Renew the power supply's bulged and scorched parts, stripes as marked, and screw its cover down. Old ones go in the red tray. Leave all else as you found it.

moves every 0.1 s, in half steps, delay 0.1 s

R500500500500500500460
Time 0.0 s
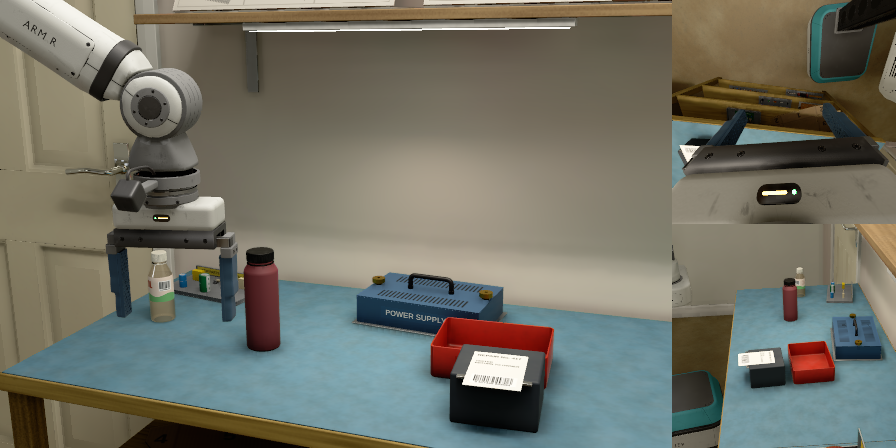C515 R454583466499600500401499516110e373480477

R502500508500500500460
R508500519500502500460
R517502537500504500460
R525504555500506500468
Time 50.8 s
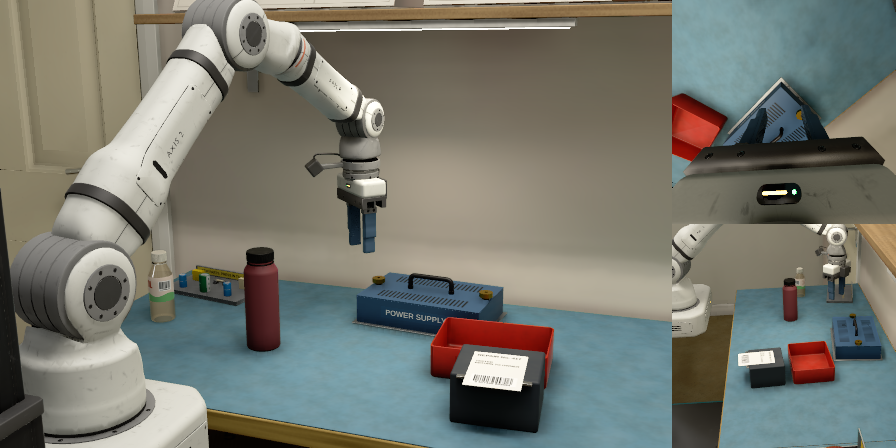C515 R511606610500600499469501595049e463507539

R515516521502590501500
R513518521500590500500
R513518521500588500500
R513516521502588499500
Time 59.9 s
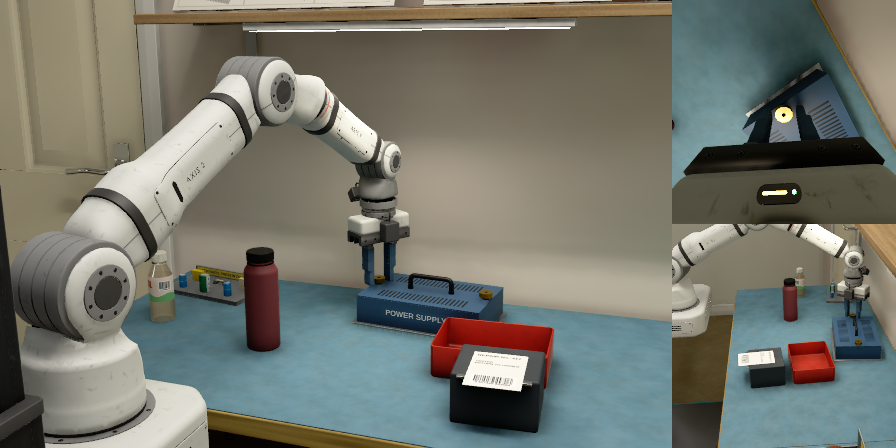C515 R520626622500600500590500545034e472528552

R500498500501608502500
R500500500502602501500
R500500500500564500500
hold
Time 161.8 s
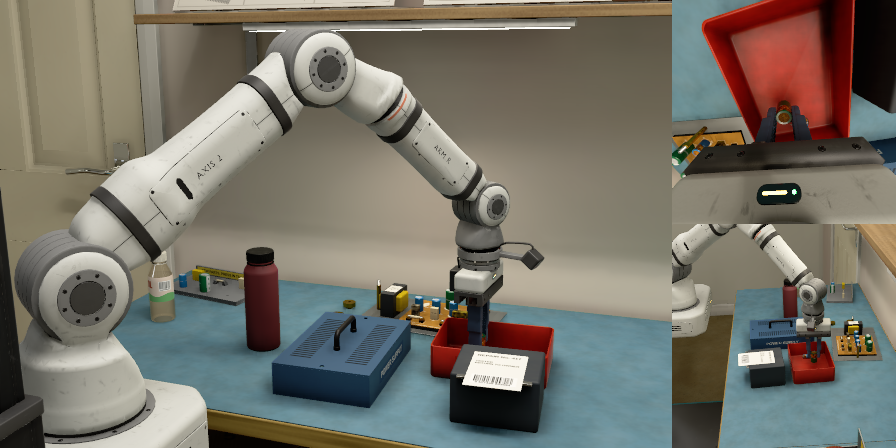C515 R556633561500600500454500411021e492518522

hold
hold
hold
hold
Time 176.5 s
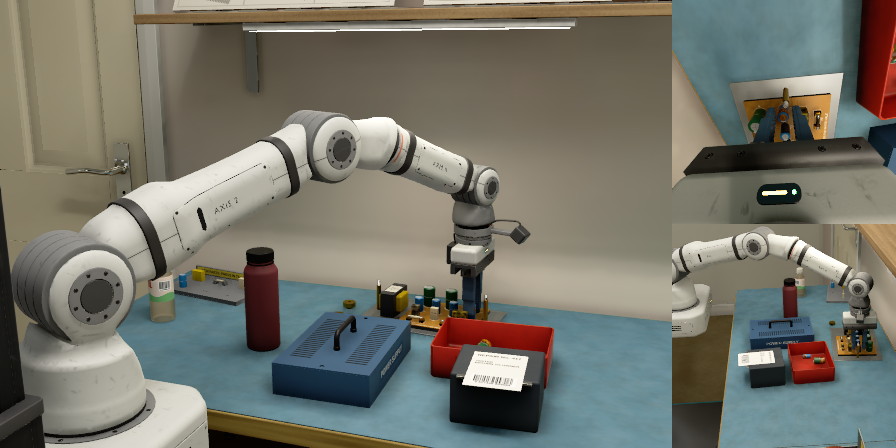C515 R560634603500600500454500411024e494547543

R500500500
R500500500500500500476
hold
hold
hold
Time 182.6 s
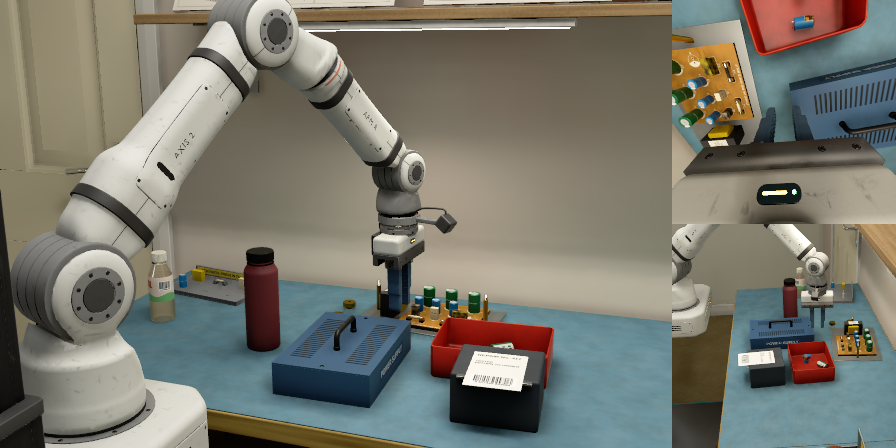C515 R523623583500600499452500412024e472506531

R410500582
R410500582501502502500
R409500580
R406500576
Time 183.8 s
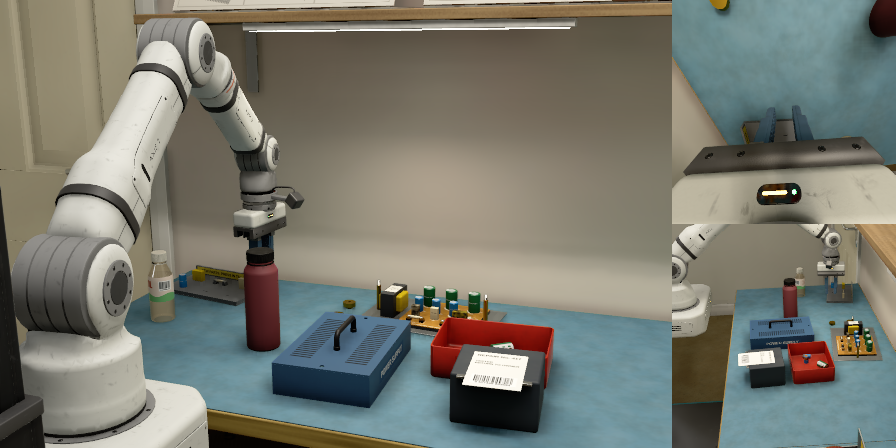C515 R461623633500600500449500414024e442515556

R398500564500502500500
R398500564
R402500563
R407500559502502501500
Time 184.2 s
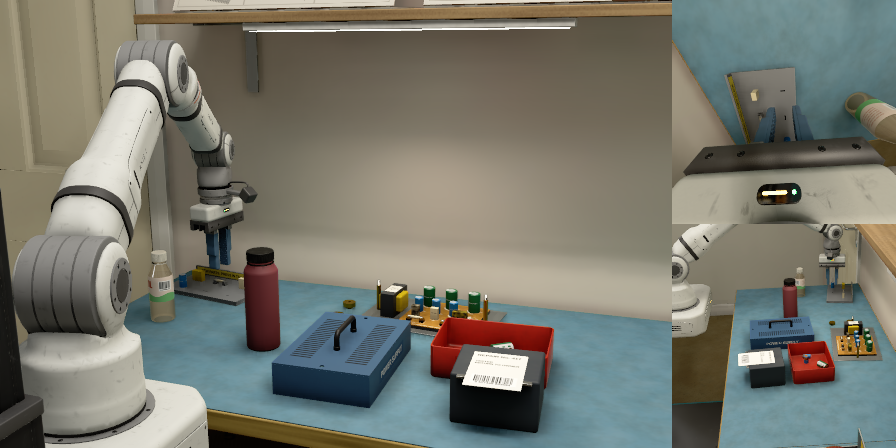C515 R439623647501600499448500415024e431523564

R425504548
R444508536
R469516522
R485522511
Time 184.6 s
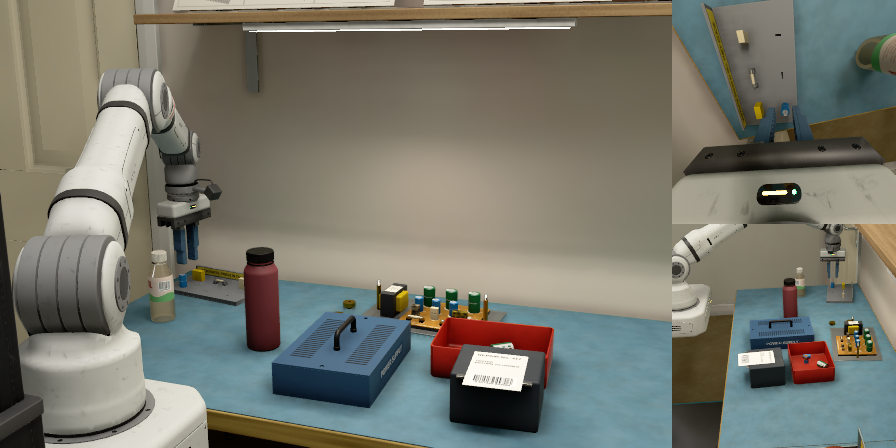C515 R422624658501600500447500415024e422533570

R497516503
hold
hold
R499498498
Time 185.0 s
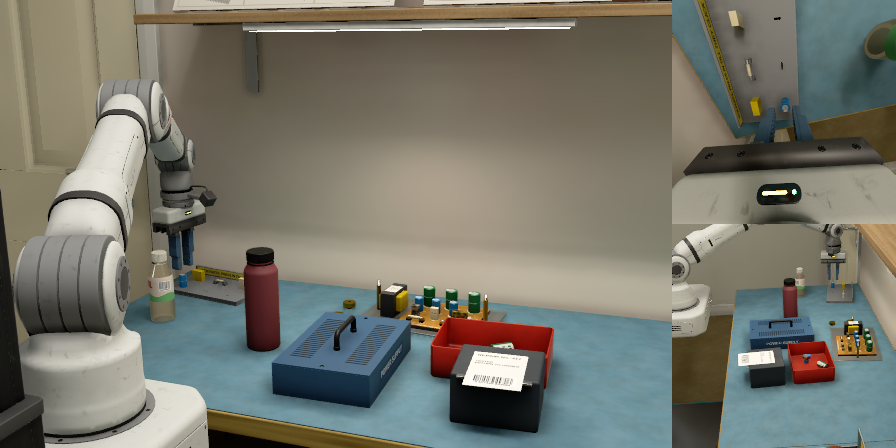C515 R420628659500600500447500415024e421536571

hold
R500500500
R500508500
R499518498
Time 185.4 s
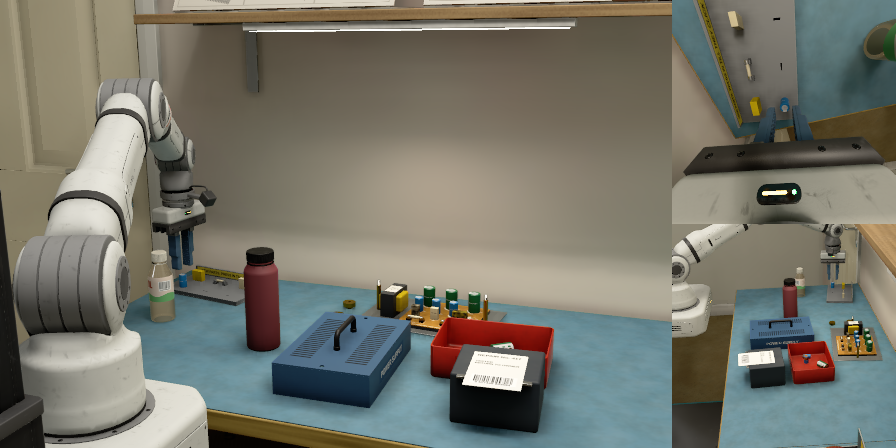C515 R420627659500600500447500415024e421536571

R498528499500498500500
R498530499
R499526498
R500520500
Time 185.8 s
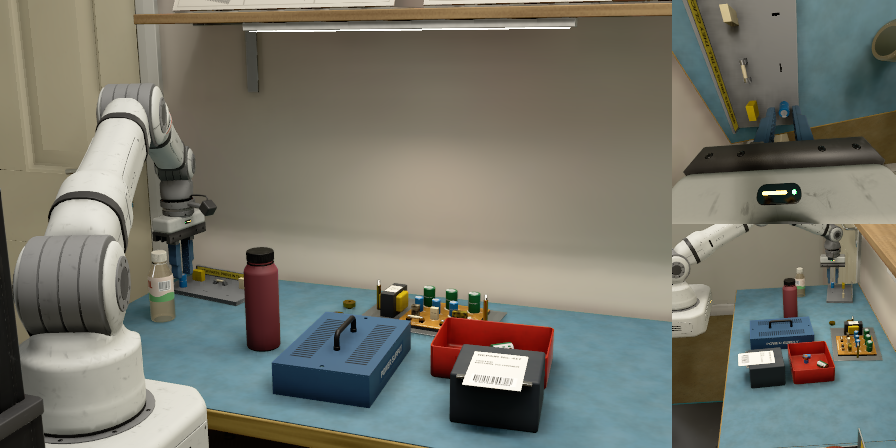C515 R420633659500600500448500414024e421538572

R500512500
hold
hold
R500498500500500500477
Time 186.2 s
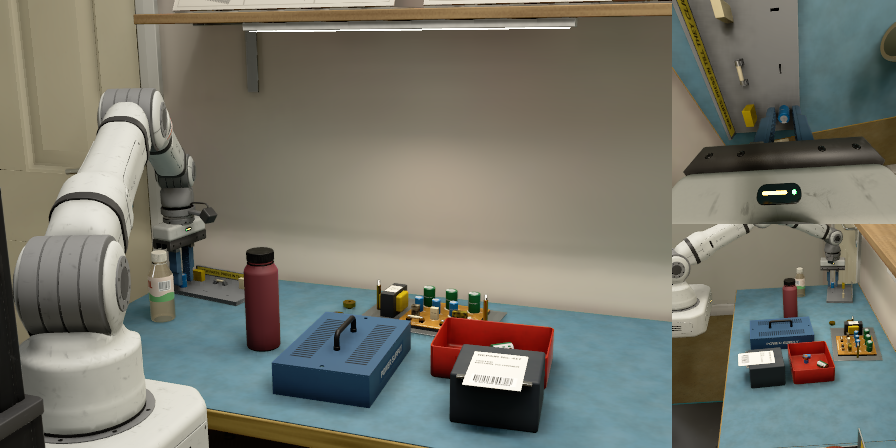C515 R420636659500600500448500414024e421540573

R500498500
hold
hold
hold
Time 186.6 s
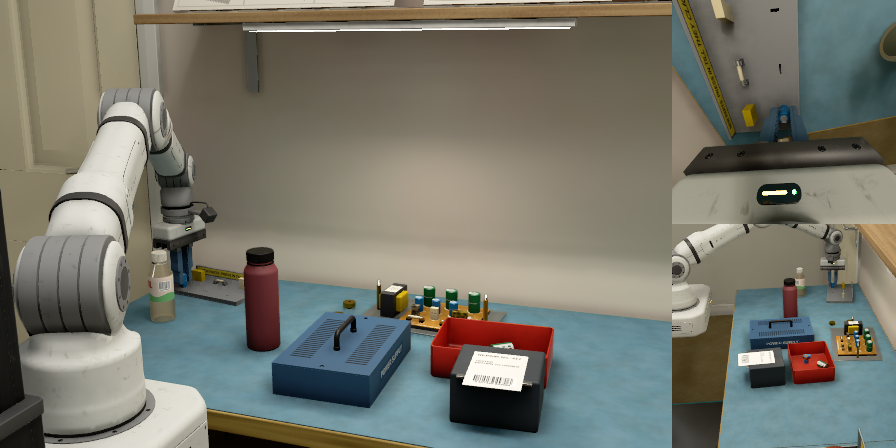C515 R420636659500600500448500414015e421540573

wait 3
R500486500
R502470499
R509446495
R520434490
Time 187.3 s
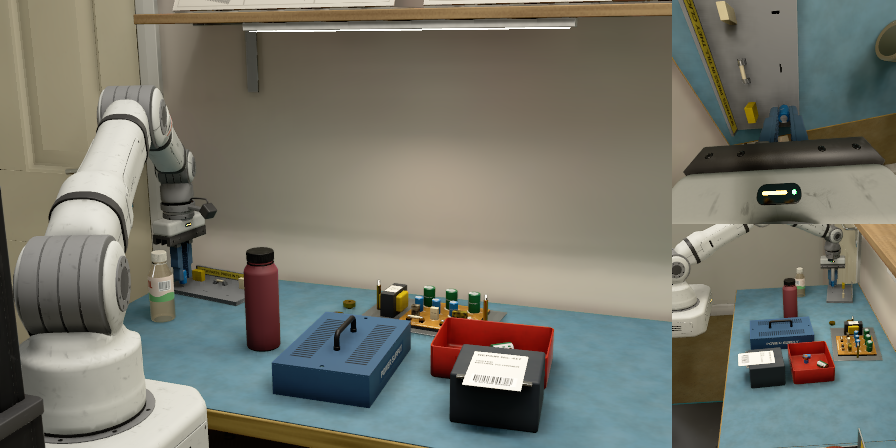C515 R420632659500600500448500414015e421538572

R542440481
R569458473
R593478463498498501500
R608492457
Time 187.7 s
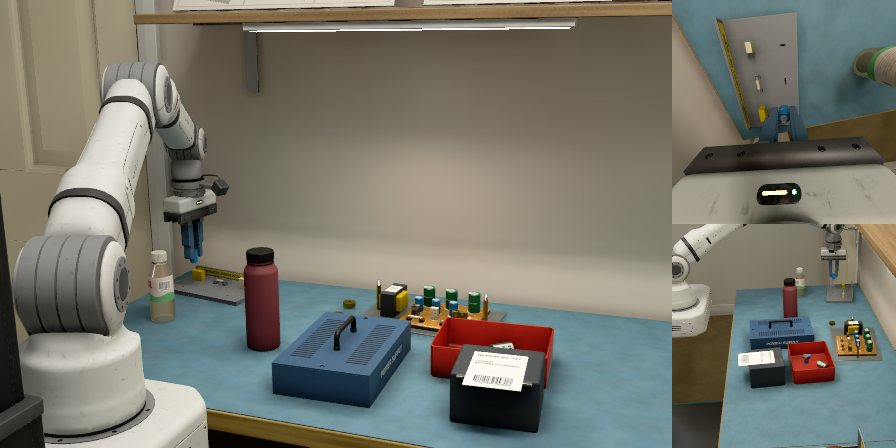C515 R429620655500600500448500414015e426529568

R614500455
R616500455499498498500
R616500455
R616498455
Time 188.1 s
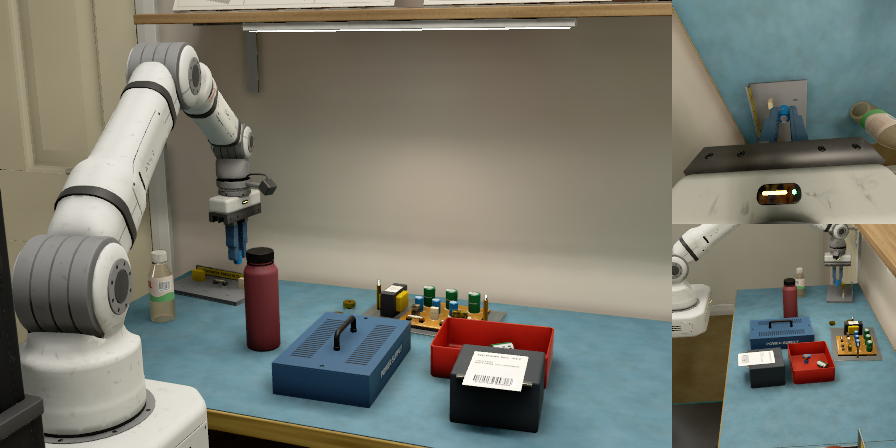C515 R453620645500600500449500414015e438522562

R616500455500498500500
R615500453
R614498455
R614498455499498498500
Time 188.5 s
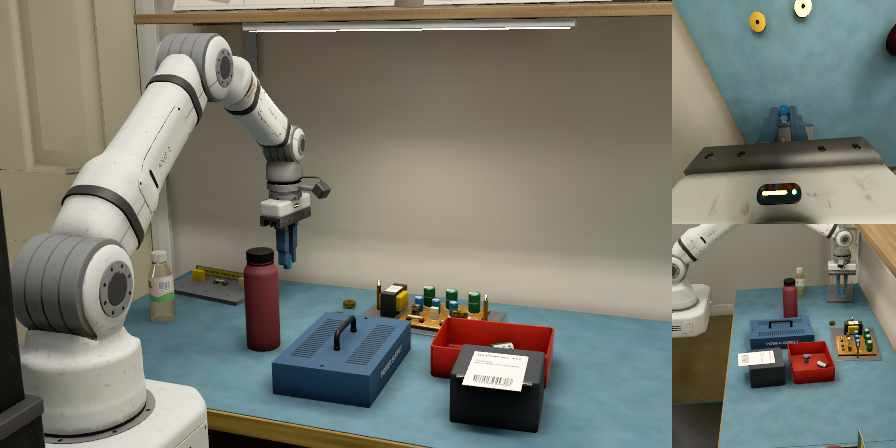C515 R479620635499600500451500413015e451519557

R616500455
R615500453
R615500453500498500500
R614498455
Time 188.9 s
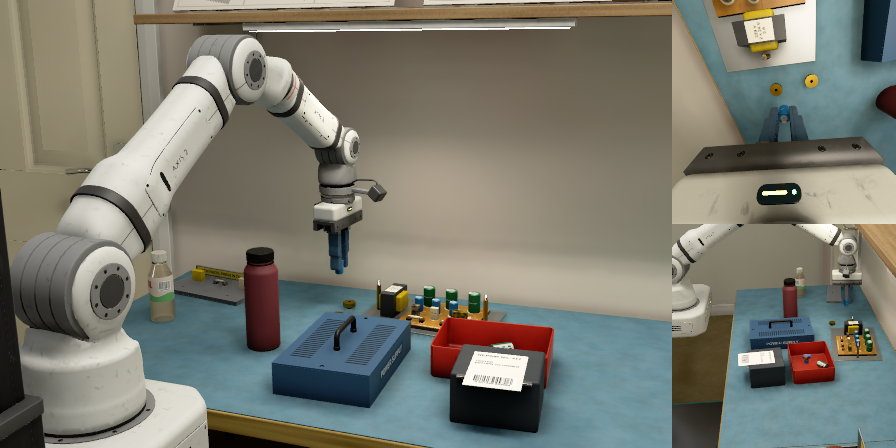C515 R504620625500600500451500413015e463520552

R614500455
R614500455499498498500
R616498455
R613498453
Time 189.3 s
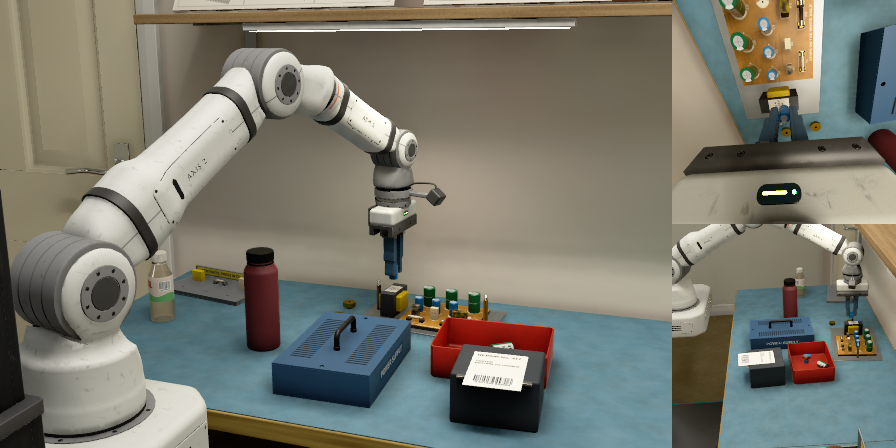C515 R529620615499600500453499412015e476526547

R608500455
R599502460499498498500
R577506471
R552516480
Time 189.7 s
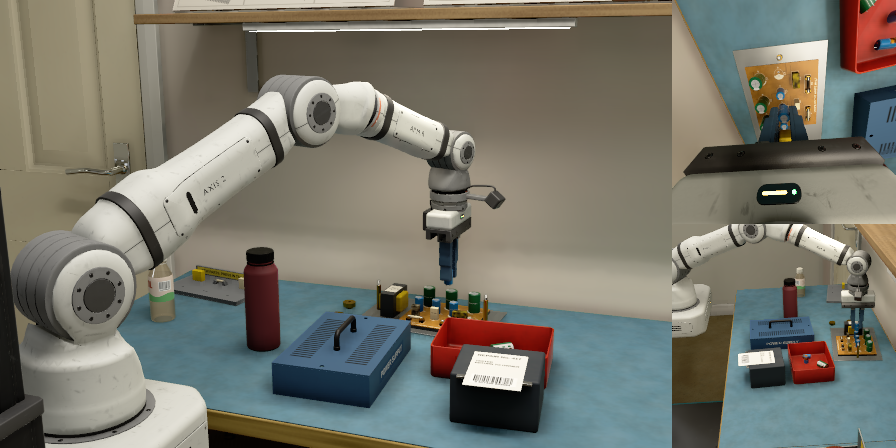C515 R553620606500600499453499411015e488536543

R528536489
R511552497
R502550499
R500536500
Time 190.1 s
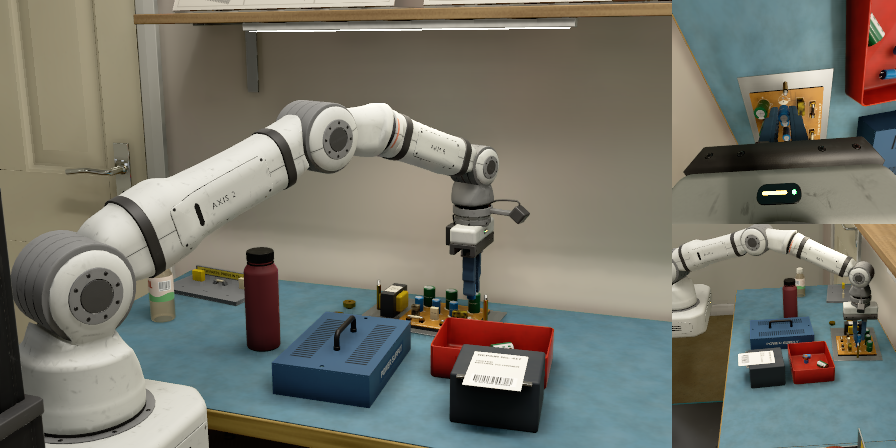C515 R560627603500600499454499411015e493544543

R500518500
hold
hold
hold
hold
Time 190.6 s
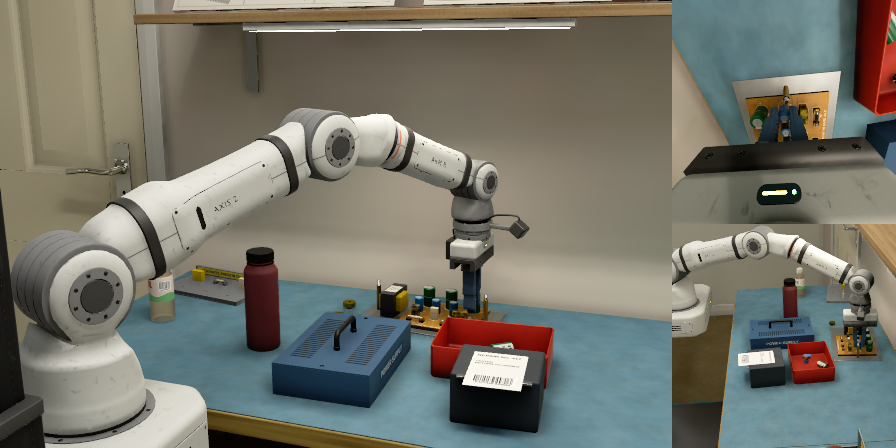C515 R560632603500600499454500411015e494546543

R498506501
R498510501
R500512500
R500510500
R500510500
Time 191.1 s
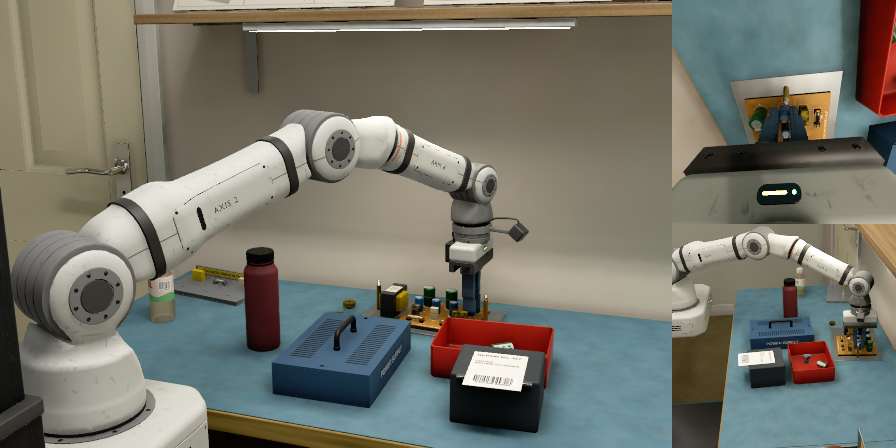C515 R560634603500600499454500411015e494547544

R500508500
hold
hold
R500508500
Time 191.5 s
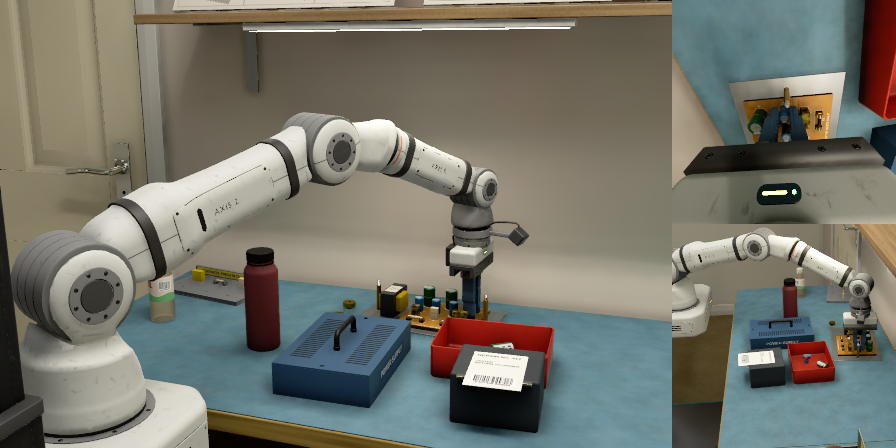C515 R560635603500600500454500411015e494548544

R500516500
R500522500
R500528500
hold
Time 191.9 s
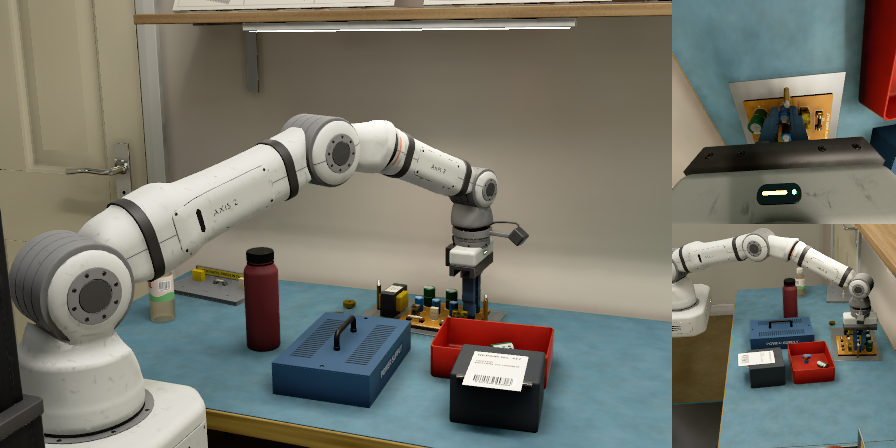C515 R560635603500600500454500411015e494549544

hold
R500524500
R500516500
R500510500
R500504500
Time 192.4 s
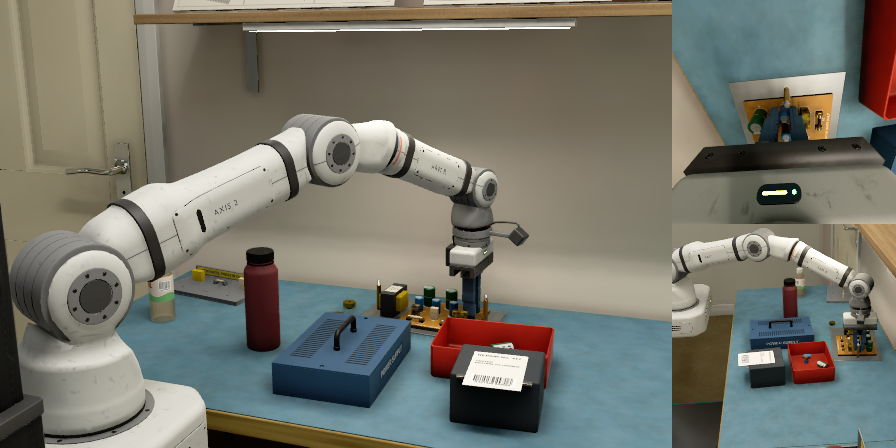C515 R560635603500600500454500411015e494549544

hold
hold
R500500500
R500496500
hold
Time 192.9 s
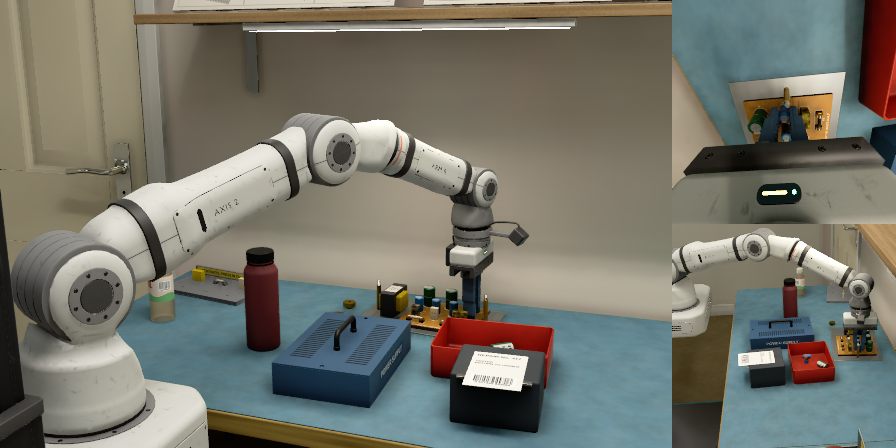C515 R560635603500600499454500411015e494548544

hold
R500496500500500500510
R500496500500500500509
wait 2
R499500498
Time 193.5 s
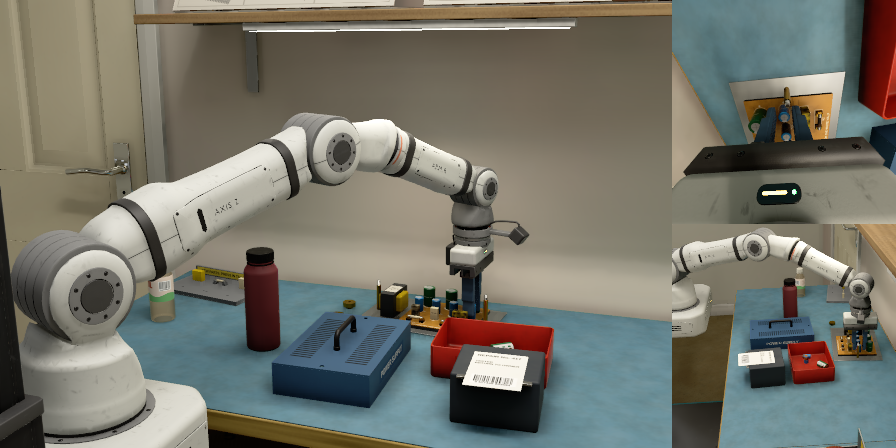C515 R560635603500600499454500411024e494548544

hold
R500494500
R500482500
R498468499500500500495
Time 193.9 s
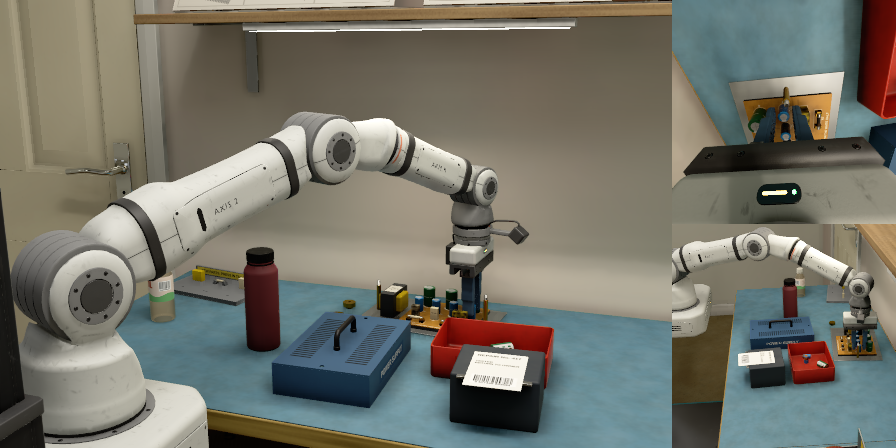C515 R560634603500600499454500411024e494548544

R494458494
R485462486
R475478474
R473492473
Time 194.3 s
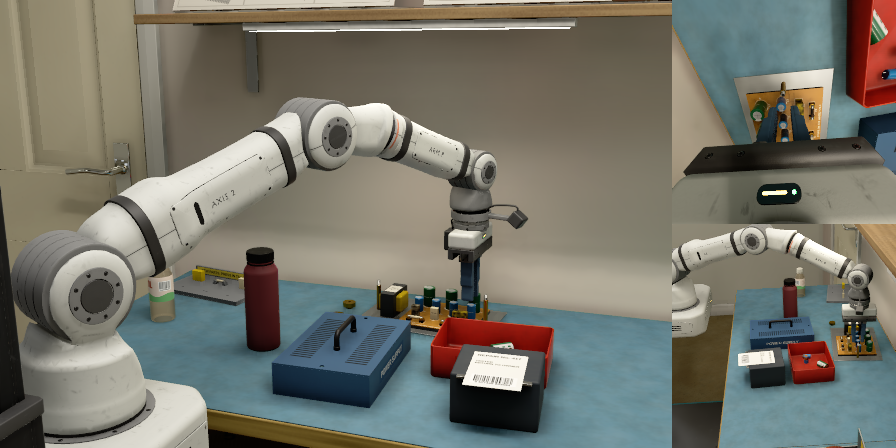C515 R559627602500600499454500411019e492541542

R480504481
R489508491
R497504497
hold
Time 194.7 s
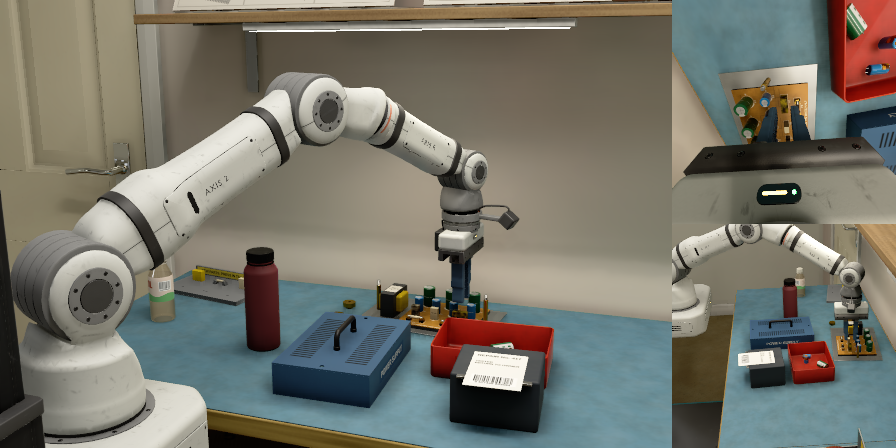C515 R554627598500600499454500411019e490533540

hold
hold
R500510500
R498520499
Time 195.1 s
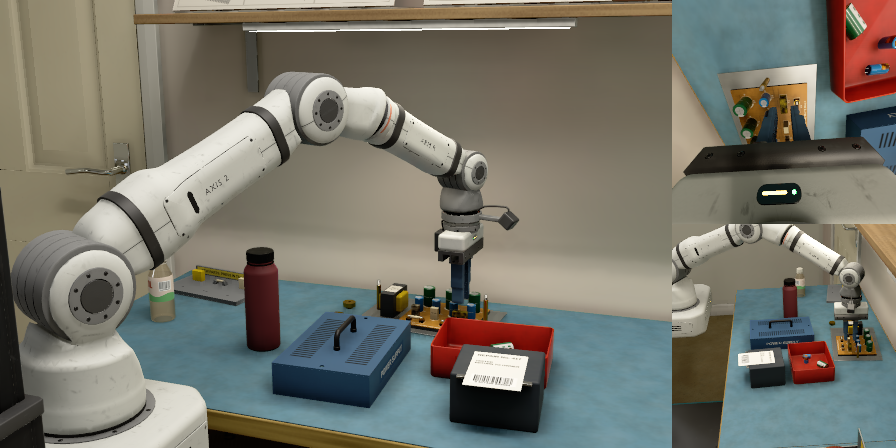C515 R554627597500600499454500411019e490533540

R498530501
R500530500502498499500
R500528500
R500520500
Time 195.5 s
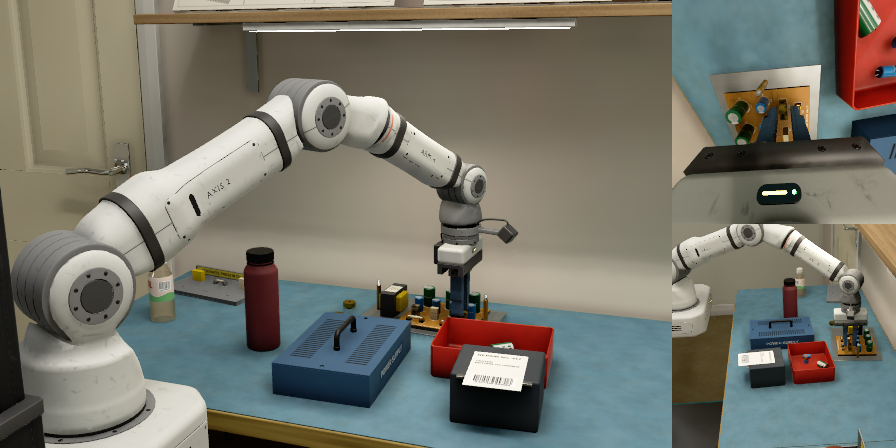C515 R554633597500600500454500411019e491535541

R500512500
hold
hold
R500498500500500500482
hold
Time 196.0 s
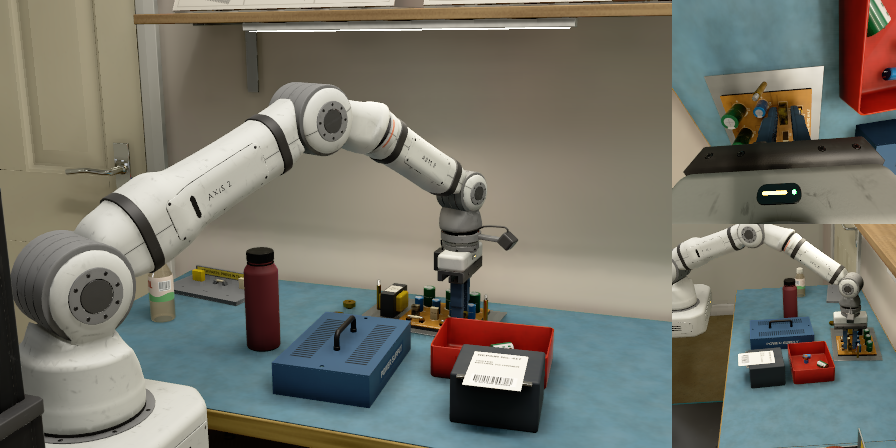C515 R554635597500600500454500411018e491537541

hold
hold
R499500498
hold
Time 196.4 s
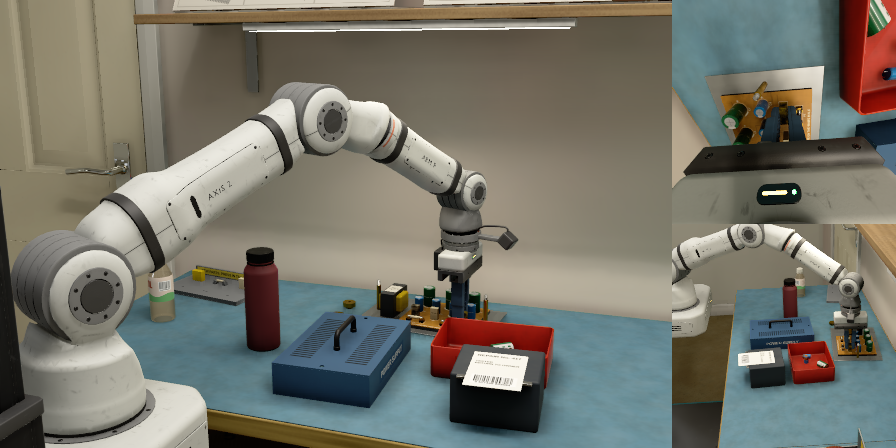C515 R554635598500600500454500411010e491537541

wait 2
R499494498
R499490498
R499486498
R500484500
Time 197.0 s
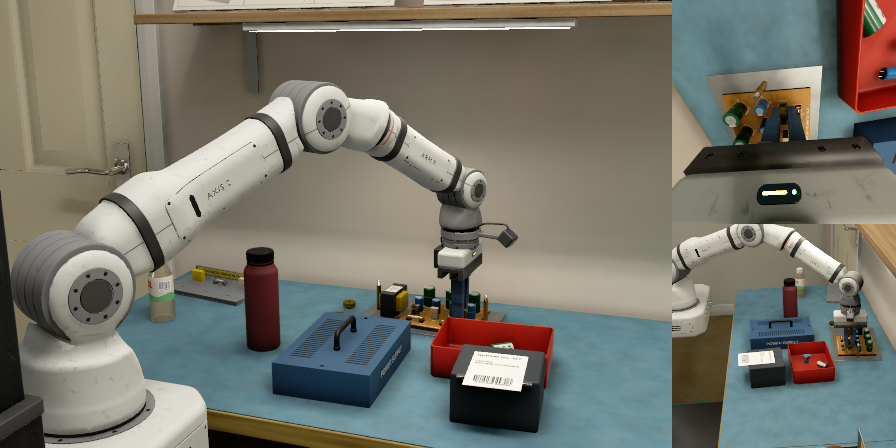C515 R554634597500600500454500411010e491536541

R500472500
R500458500
R500442500
R500436500
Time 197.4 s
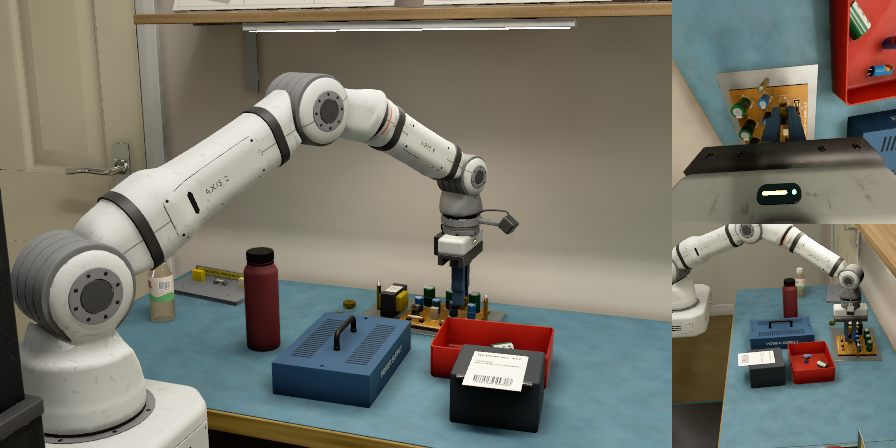C515 R554627597500600500454500411010e490533540

R500446500
R500464500
R498484501
hold
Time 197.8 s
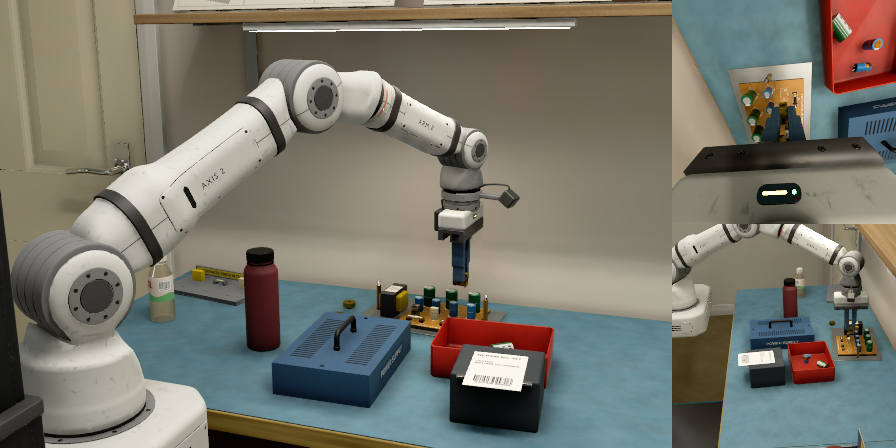C515 R554617597500600500454500411010e488529538

hold
hold
R502500491500510500500
R501500481500522500500
R501498468500536500500
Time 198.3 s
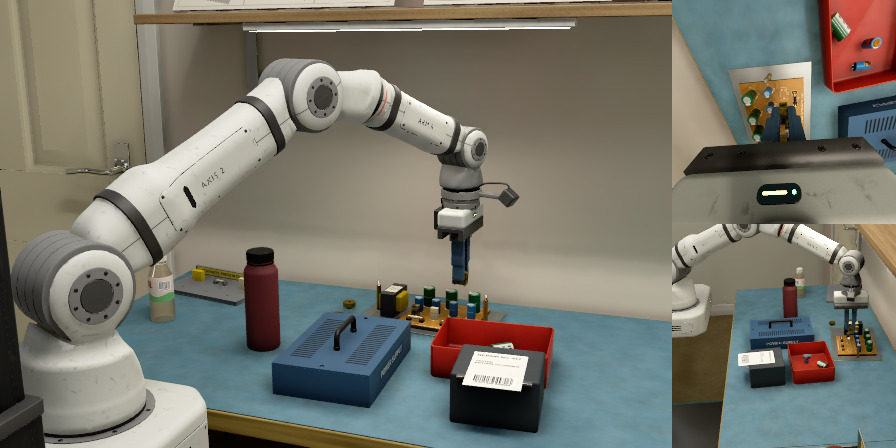C515 R554617597500600500452500412010e488528538

R501498456500550500500
R501500441501568502500
R502500430501582502500
R502498424500590500500
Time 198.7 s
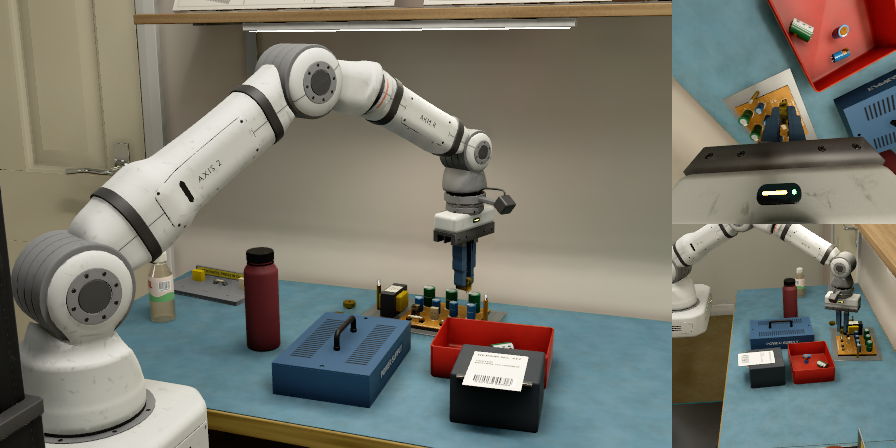C515 R554617588500600500423500436010e488522533

R502500424500590500500
R503502432500580500500
R502510445501566502500
R501530462500546500500
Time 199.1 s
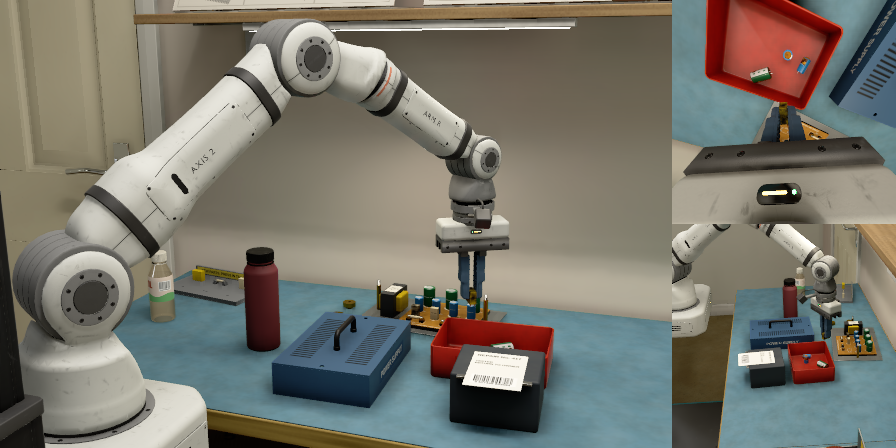C515 R555617572500600500400500496010e487514524

R501552475498528501500
R501568489498514501500
R501572498
R500556500
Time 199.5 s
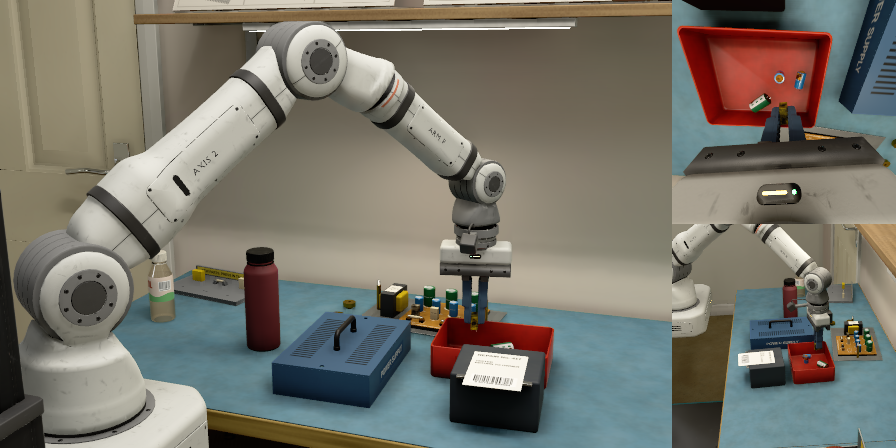C515 R555627566500600500402500521010e490517523

R500534500502500499510
R498516501500500500508
R500504500500500500500
hold
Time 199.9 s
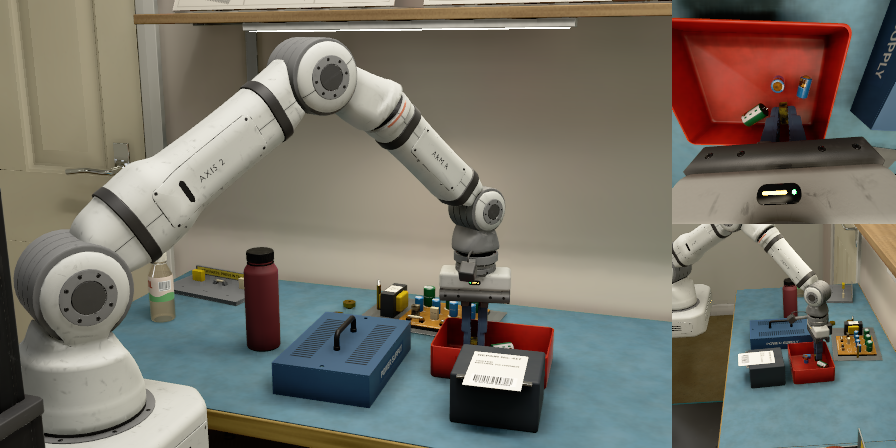C515 R555636566500600500402500522016e493521525

hold
hold
hold
hold
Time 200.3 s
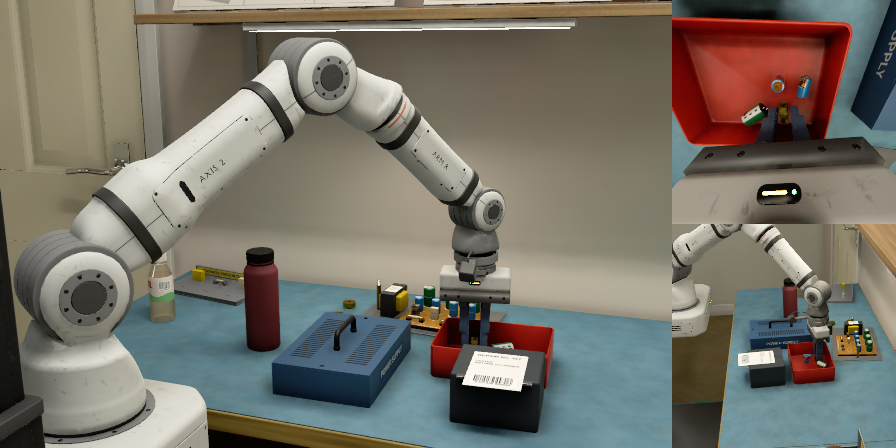C515 R555636566500600500402500522018e493521525

hold
hold
hold
R500486500
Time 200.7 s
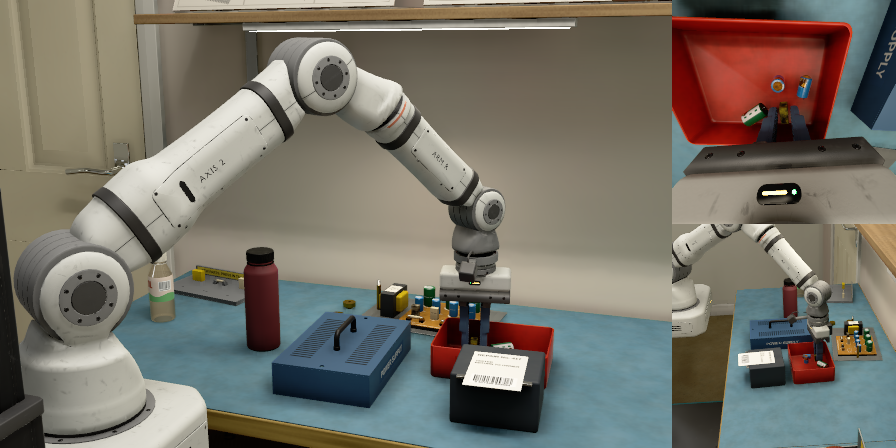C515 R555636566500600500402500522018e493521525

R500472500
R498452501
R494442502500502500500
R483452512500506500500
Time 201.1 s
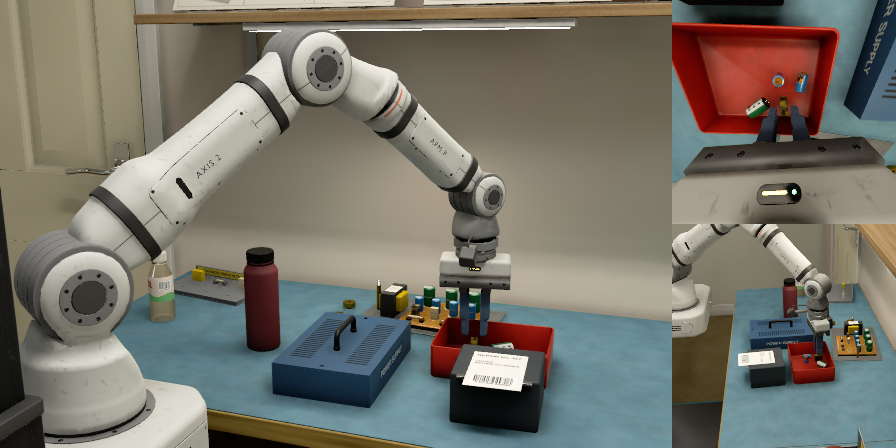C515 R555628566500600500402500522018e491518524

R468472524500512500500
R450488542500522500500
R433496556500530500500
R418500567501534502500
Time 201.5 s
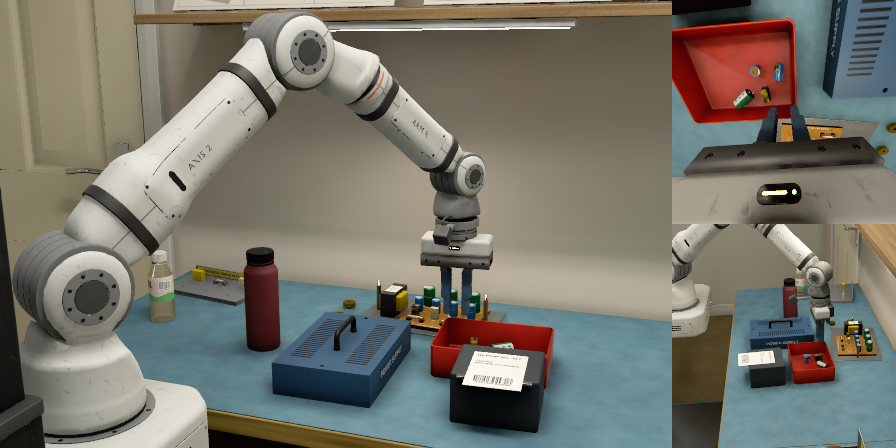C515 R546623573500600500406500534018e485513525

R409500573501538502500
R406500575500540500500
R406500575500540500500
R407500574502540501500
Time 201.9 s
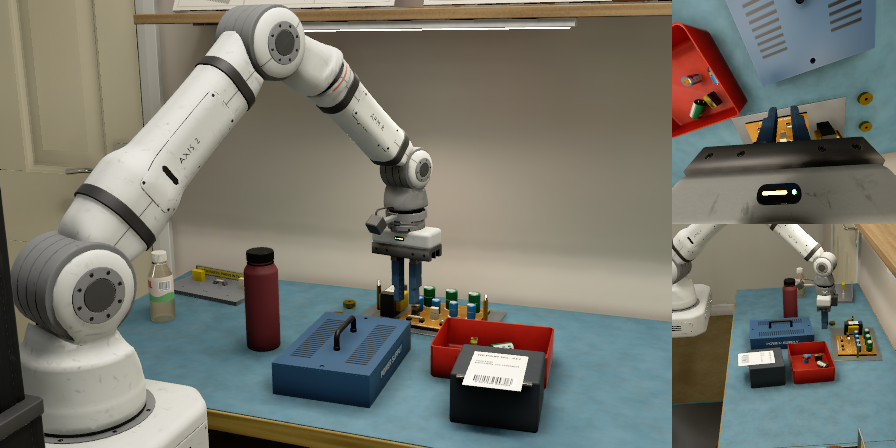C515 R527623589500600499420501559018e476510533

R407500574502540501500
R406500575501540502500
R406500575501538502500
R407500574501540502500
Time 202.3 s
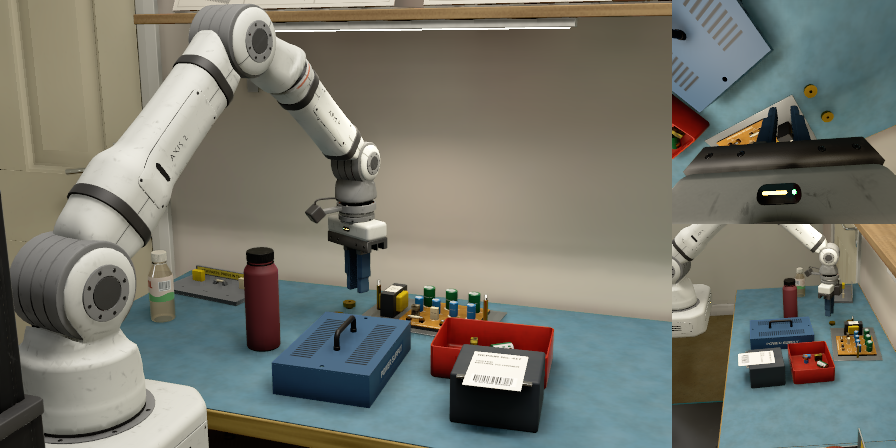C515 R506623605500600500441500581018e465510541

R408498576500540500500
R406498576500540500500
R406500575502540501500
R407500574502540501500
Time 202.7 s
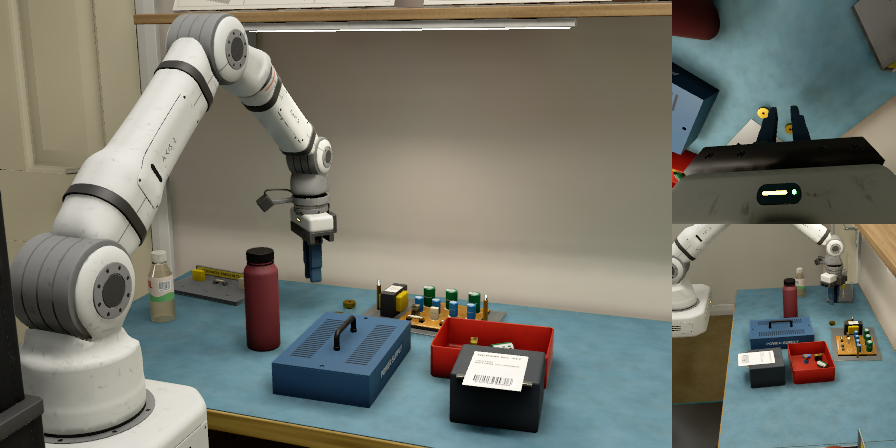C515 R486623622500600499468501595018e455513549

R407500574501540502500
R406500575501540502500
R406500575501540502500
R407498574502540499500
